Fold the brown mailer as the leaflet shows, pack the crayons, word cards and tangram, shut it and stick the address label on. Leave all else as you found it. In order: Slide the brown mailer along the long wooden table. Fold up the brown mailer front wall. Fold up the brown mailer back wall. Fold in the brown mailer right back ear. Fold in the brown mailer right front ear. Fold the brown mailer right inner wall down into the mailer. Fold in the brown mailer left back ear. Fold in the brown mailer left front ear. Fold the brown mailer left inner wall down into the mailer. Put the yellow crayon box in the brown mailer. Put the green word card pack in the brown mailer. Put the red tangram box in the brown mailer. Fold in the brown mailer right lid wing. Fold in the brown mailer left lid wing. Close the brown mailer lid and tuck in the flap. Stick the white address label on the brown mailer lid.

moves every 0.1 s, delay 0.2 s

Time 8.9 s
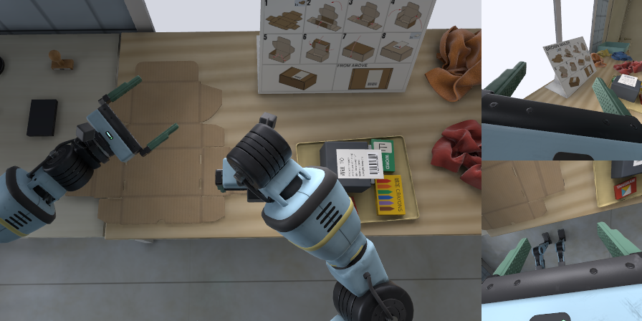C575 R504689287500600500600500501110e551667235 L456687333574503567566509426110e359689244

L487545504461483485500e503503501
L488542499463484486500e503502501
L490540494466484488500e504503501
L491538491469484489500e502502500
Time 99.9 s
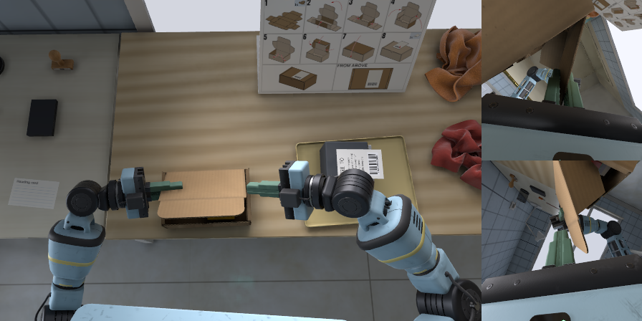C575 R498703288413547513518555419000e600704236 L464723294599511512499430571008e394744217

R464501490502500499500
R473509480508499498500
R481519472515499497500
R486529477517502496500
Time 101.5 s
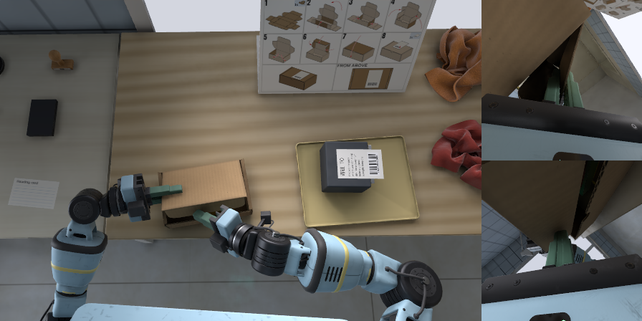C575 R472731278424550542523581446000e588718238 L464728292598507518498412547008e396749210

R503480494500502499500e501490505 L501506495503503501500
R508469505498501496500e503473512
R514470518496501493500e503465514
R514487527497501495500e503477508
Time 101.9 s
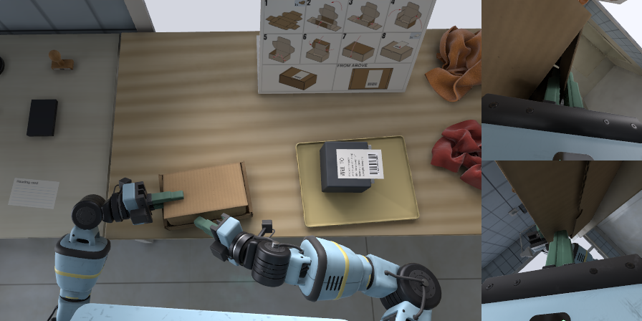C575 R473727275426551544524580446000e588714239 L464729290598506516499407538008e396750209

R509507528498500498500
R505511518
R502504507
hold
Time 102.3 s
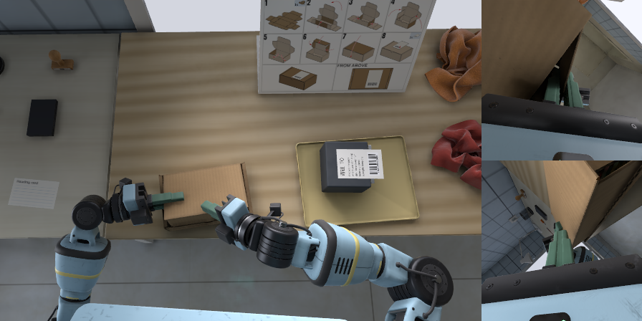C575 R478724286430558542528576442000e589708241 L464729290598506516499407538008e396751209

hold
R499495506501495500500 L501503500497500502500
R499488513501490500500 L503502500495499503500
R499481521500490500500 L504502502494498505500
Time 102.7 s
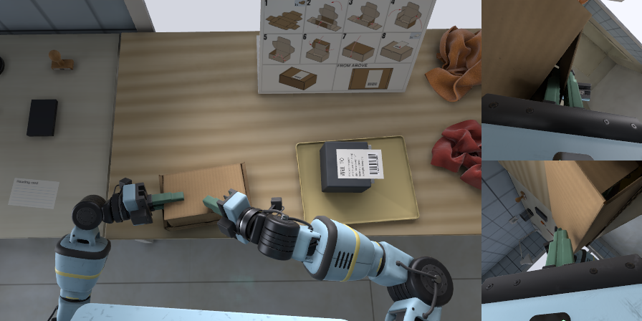C575 R478724286429558541529577443000e589708242 L464729290598506516500407538008e396751209

R498478525500493500500 L504501503493497506500
R497477524500496500500 L503501504491496506500
R499479516497497502500 L502501504491496506500
R509481487487494508500 L501501504492497506500
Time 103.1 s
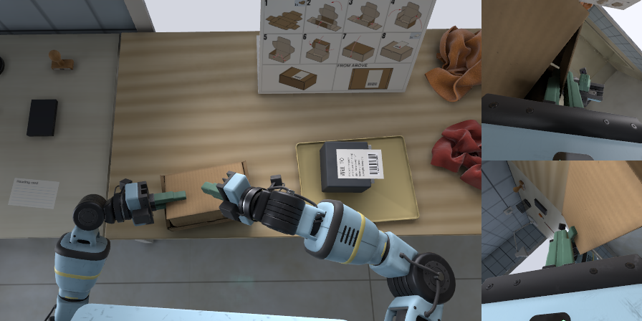C575 R477716295425557533536577447000e586701245 L466728290598512519503411545008e395749210

R517486458478491513500e525508485 L501502505492497507500
R510492452481493511500e522509486 L500502505491496507500
R495500460490496506500e511507492 L499503505490496506500
R487515474501500501500 L497504506489497505500
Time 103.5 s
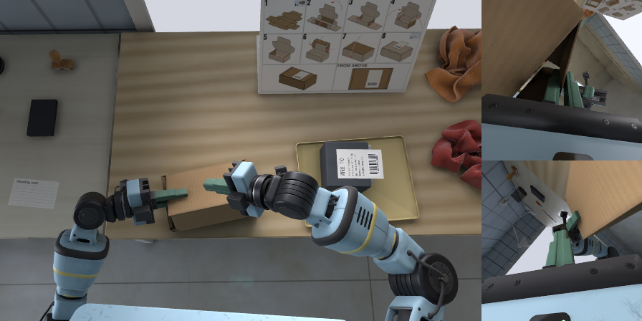C575 R481708287416552514532569435000e592702242 L467726291597516519503415552009e394747212

R488526488509503499500 L497502507488498505500
R490534502513505498500 L499501506488499504500
R489535513514506497500 L499502505488500504500
R490529517512505496500 L499502505489500503500
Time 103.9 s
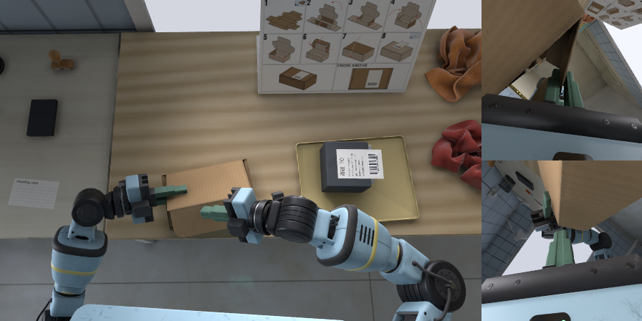C575 R476715277415550517530572438000e593707240 L467724293597517519502422563009e394745215

R493523518509504496500 L500502503491500503500
R498517514506503497500 L501506498499500504500
R501515511504502498500 L503510490507502506500
R503515506503503498500 L504514485515503507500
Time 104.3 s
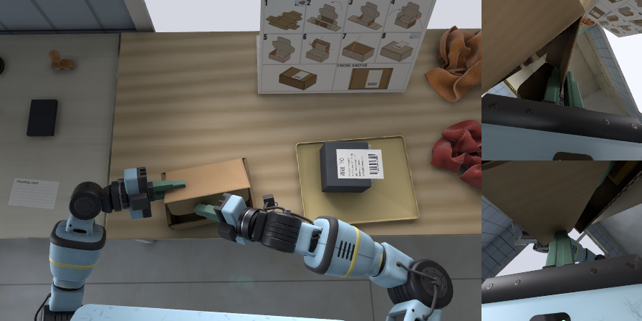C575 R472725282418549529530580449000e589712240 L466724296597517519499428569009e394744216

R503515503 L505518483519504508500
R504511501502504499500 L505518484517505508500
R504505499e503504496 L505516486512505507500
R504492496e504499498 L504512490506505506500
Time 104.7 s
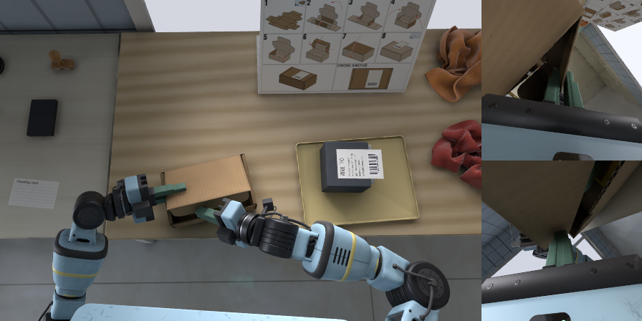C575 R473732279419550531531581450000e590715238 L466728293595516527501412548009e394749209

R504478496501502500500e504491502
R508465508500502497500e501475510
R512466521498502493500
R510484531498501494500
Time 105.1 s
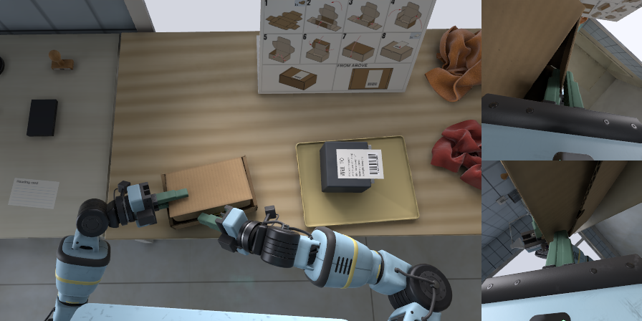C575 R475728277421552532532580449000e592711239 L467729292595515527504408540008e394750208

R505505529499500498500
R502510519
hold
R500500501
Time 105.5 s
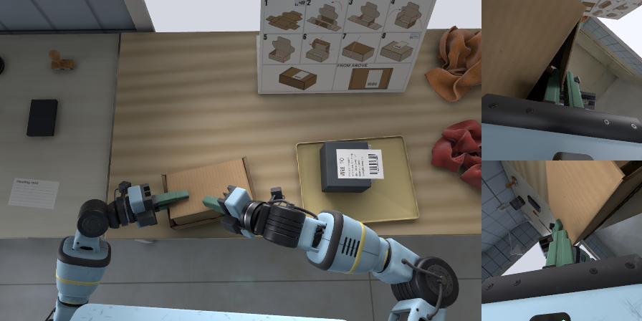C575 R478724288425558532537577447000e590706242 L467730291595515527504408538008e394750208

hold
L500506497497503504512
R501500500
R502500499
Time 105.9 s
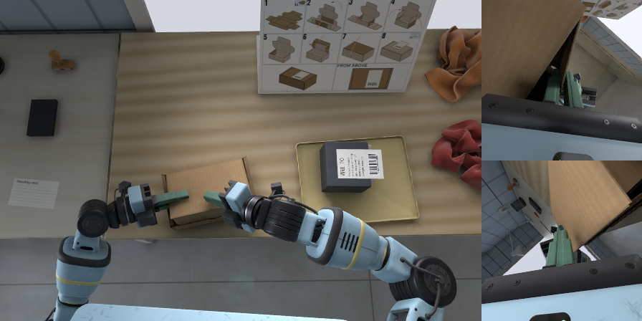C575 R478724289425557532536577448000e590706242 L467730291595515526504408539008e394750208

R503500499500499500500 L494500499499501503500
R504501499 L486498497499501502497
R505501499500499500500 L474496494
R504501499 L466494492500500500500
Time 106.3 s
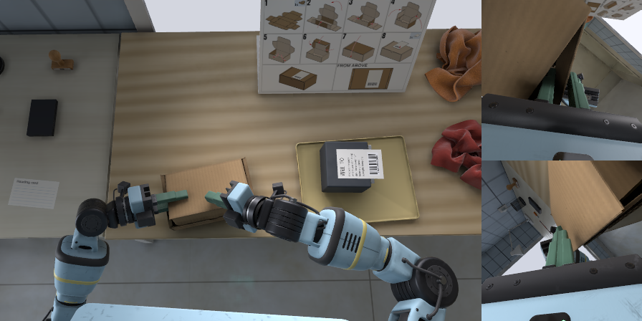C575 R479724289424557531537577448000e591706241 L464730290595519524508409540020e392749208

R503501499500499500500 L467493492
R503502498 L473494493
R503510496500499500500 L485497496
R503520492 L495498499
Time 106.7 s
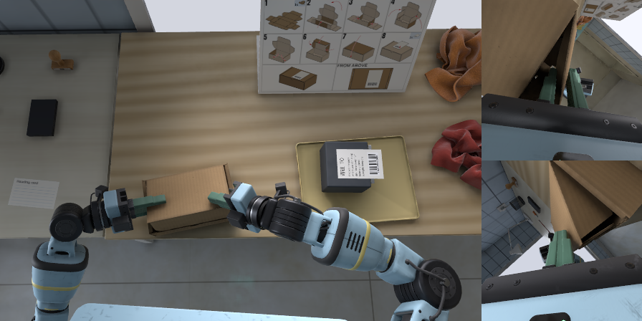C575 R481724288424557531537577449000e592707240 L451728286595520524509409540018e384747203

R502525492 L500498501500500500503
R501524494e503508495
R501522496
R501525496
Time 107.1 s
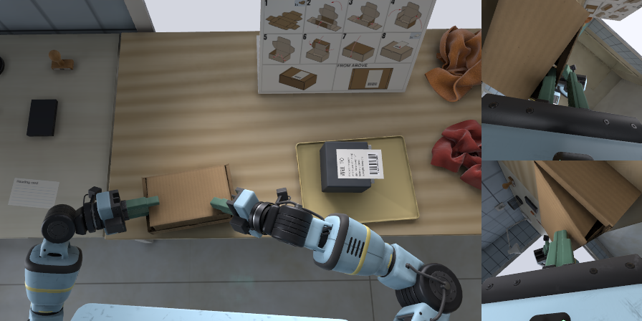C575 R481730286423555531536579450000e594710238 L450728286595520524509409540022e383747203

R501524497
hold
hold
R499512499 L499497501499500498497
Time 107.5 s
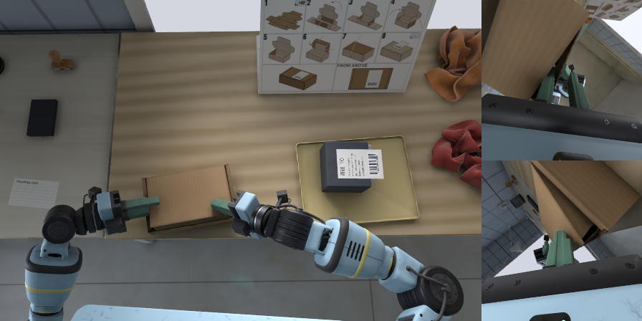C575 R482731285422553532534580451000e595711237 L450728286595521524510409539022e383747203

R497503500 L499498501499500498515
R494495501 L499498501
R493490502
R494491501
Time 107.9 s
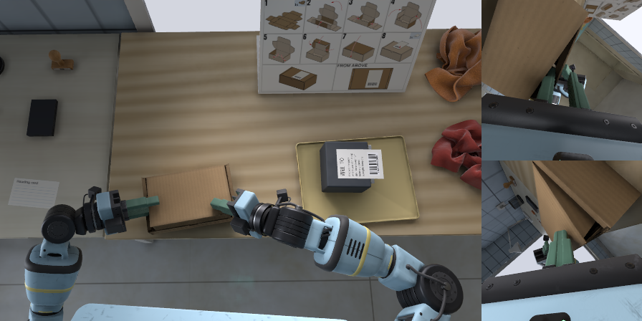C575 R481730286423556531537578449000e594710238 L450728286595520524509409539022e383747203

R498496501
R500499500
hold
hold
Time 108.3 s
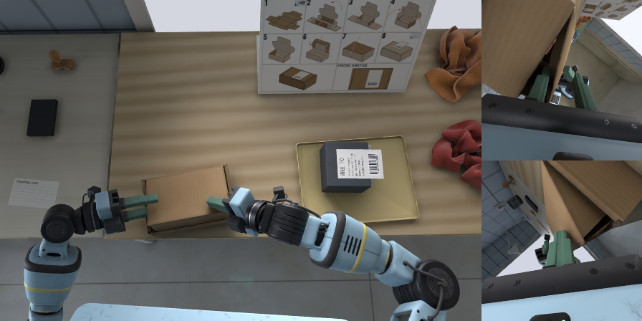C575 R480727286424557530538577449000e592708240 L450727286595520524509409540037e383747203

hold
hold
hold
R500502499 L492500499
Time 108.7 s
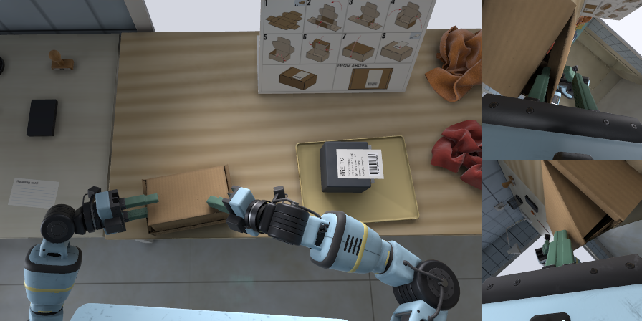C575 R480727286424557530538577449000e592708240 L450728286595520524509409540037e384747203

R500504499499500500500 L482500497
L474498495
L471497495
L472495495
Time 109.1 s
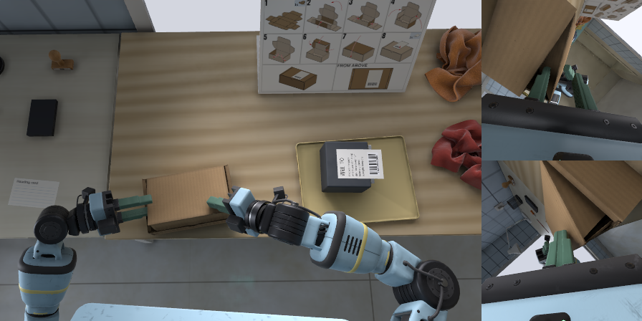C575 R480728286424557530538577448000e592708239 L443727285595520524509409540037e380746201

L477494496
L487496498
L496499499
hold
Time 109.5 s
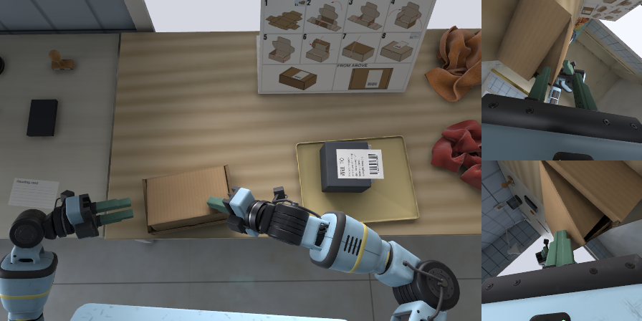C575 R480728286424557530538577448000e592708239 L434725283595520524509409540037e376743198

hold
R500513496
R501523493e503509495
R501524494e503508495
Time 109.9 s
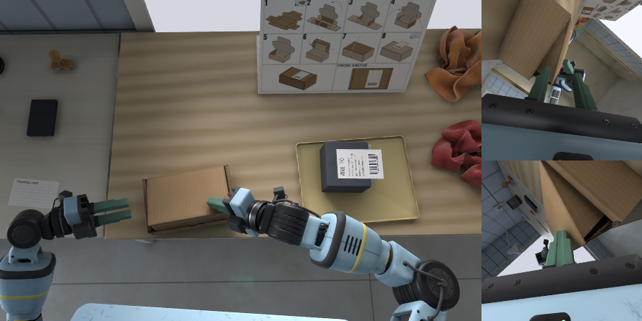C575 R480730285424557530538577448000e592710239 L434725283595520524509409540037e376743198

R501518496
R501511498
R500504499500500499500
R500503500
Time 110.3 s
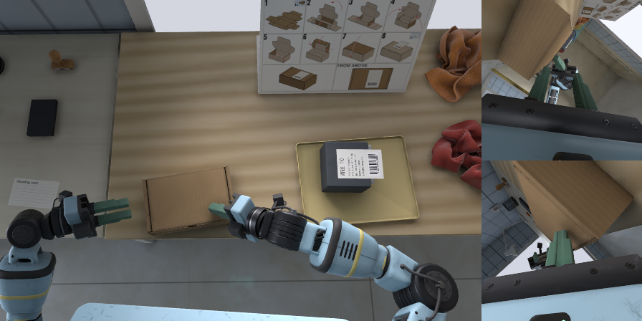C575 R480737284423557530537577449000e593713237 L434725283595520524509409540037e376743198

hold
R501500500
R503488498
R506475497
R512473499
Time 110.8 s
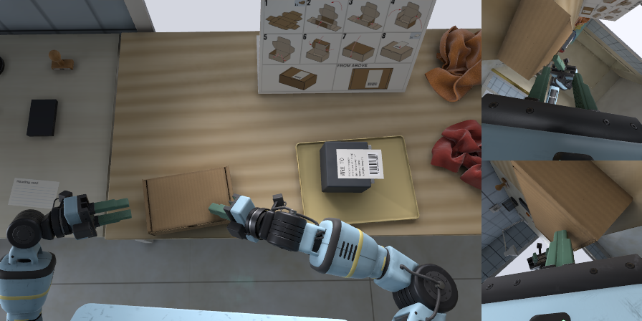C575 R480737283424558530538577448000e594712237 L434725283595520524509409540037e376744198

R521481501
R535491504502499501500
R549497507503498501510e536491474 L501500501499499500500
R564500510504498501509e542490465 L503499502494497502500
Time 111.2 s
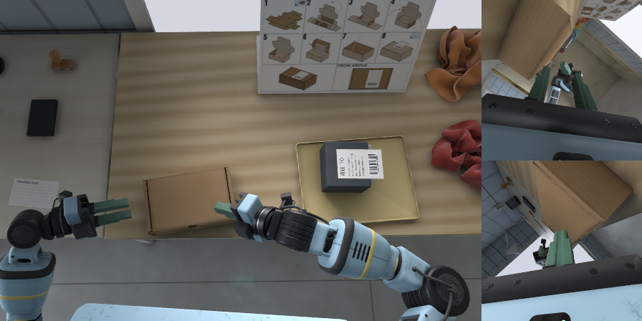C575 R487727283424558530538577449000e601707234 L434725283595520524509409540037e376744198

R574500513505498502500e542491458 L504499503488495504500
R583501514506498502500 L507498505482493506500
R588500515508497501508 L509497508478491507493
R591501516508496501500 L510497508476491508500
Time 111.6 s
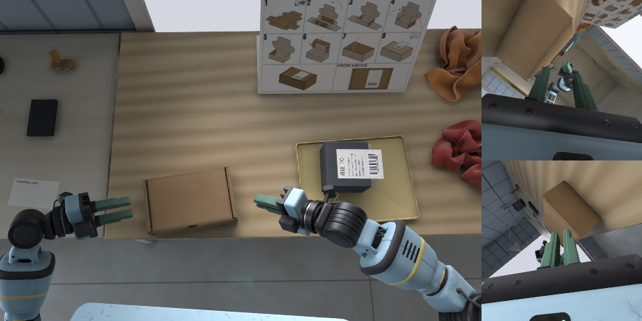C575 R516727288422554532537581455008e619703217 L435725284593526526510415552037e374740200

R593501517509496502500 L510497508475491509500
R591501517509496503500 L510497508476491510500
R585501517509496503508e503500494 L509497508477491510494
R576501516510496502500 L509497507477491509500
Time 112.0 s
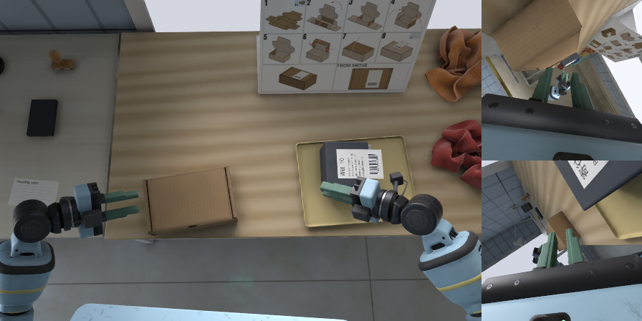C575 R556727296419547534537587467016e626703203 L440724288585547525510440579030e371731210

R566501515510496502500 L509497507478492508500
R554502514509496502500 L510497507477491508500
R543503515508496502506 L510497508476490508496
R525506514508496501500 L509497506479492507500
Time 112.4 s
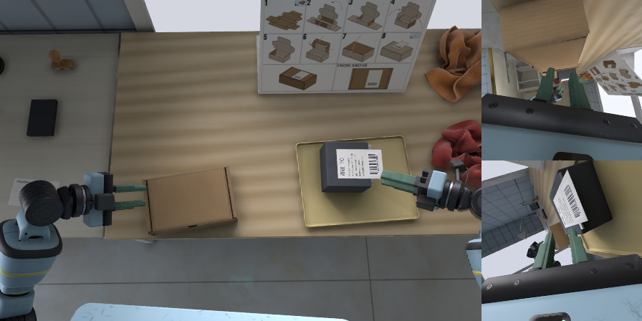C575 R588728303415538536534592482024e624705208 L444722291575564516504471596024e375723222

R506509512508497501500 L506498504484494506500
R491512509507497501500 L503499502491496504500
R484515508505498501500
R486512505503499501500 L500500500
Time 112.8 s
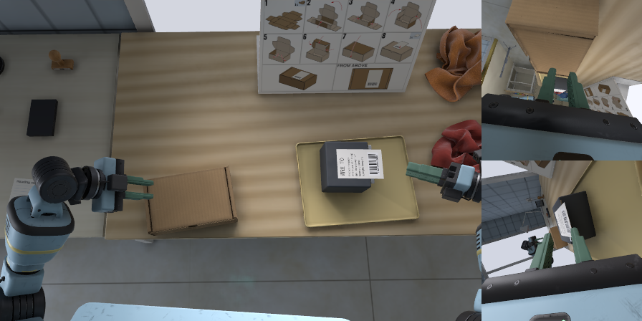C575 R597730308412531536532595495030e617708217 L447721293567574504495499600020e381718230

hold
hold
hold
R488505503500499499500
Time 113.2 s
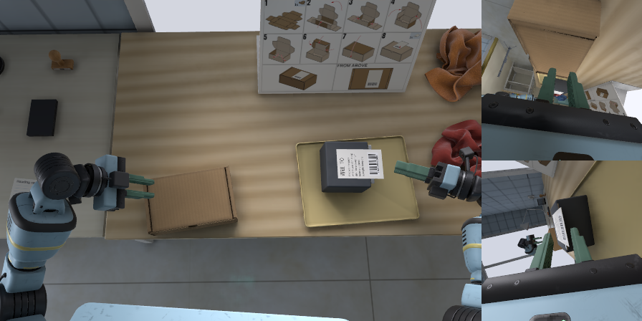C575 R593734310411529536531595500030e616710218 L447721293567574504494500600020e381718230

R477510507
R475510508e496504504
R482506506
R491502503
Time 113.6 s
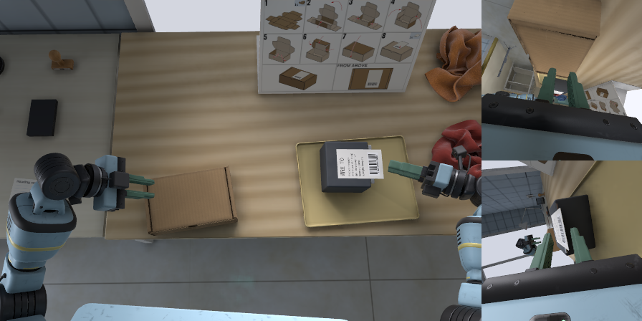C575 R587737311411530535532595500030e614712218 L447721293567574504494500600020e381718230

R497502501
hold
R500500500500500500494
R499500500
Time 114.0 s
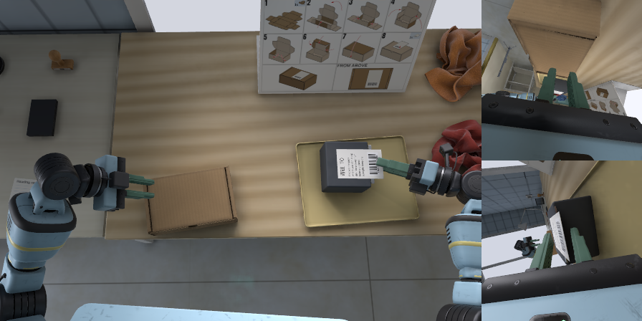C575 R583738313411530535532595500030e614712219 L447721293567574504494500600020e381718230

R499500501500500500494
R500500501500500500494
R500500500500500500494
R500501499500500500494
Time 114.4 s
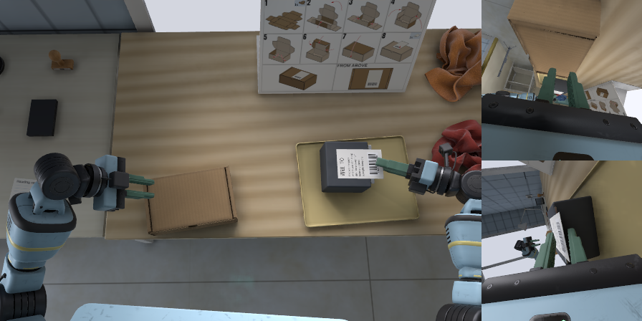C575 R583738313411530535532595500018e614712219 L447721293567574504494500600020e381718230

R500500500500500500494
R500500500500500500496
R500500500500500500497
hold
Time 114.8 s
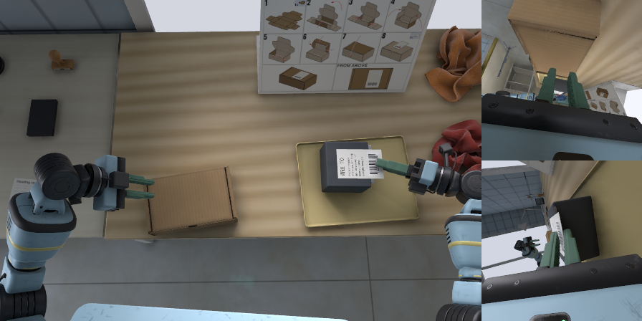C575 R583738313411530535532595500006e614712219 L447721293567574504494500600020e381718230

R501503500499500500497
hold
R501507500
hold
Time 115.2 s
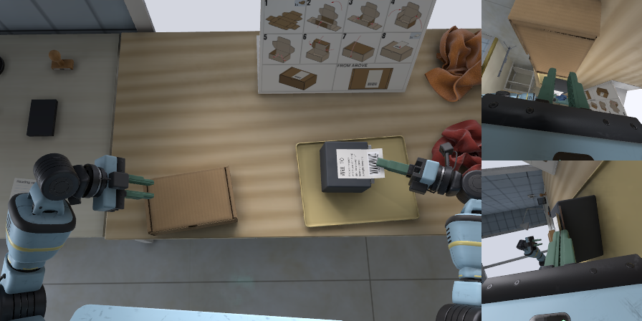C575 R583736313411528535530596500000e614712219 L447721293567574504494500600020e381718230

L501500501
hold
hold
hold
R499499500
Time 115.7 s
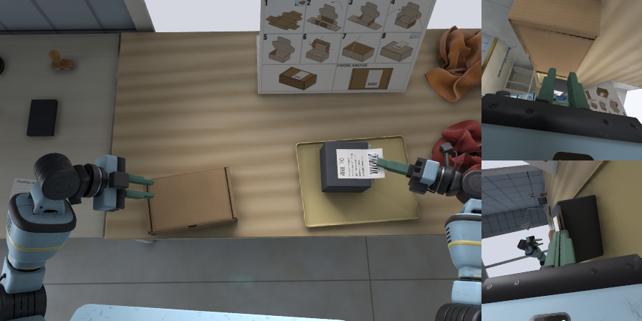C575 R583736313410527535529596500000e613712219 L447721293567574504494500600020e381718230

R497491500
R494481500
R491474500
R491471500
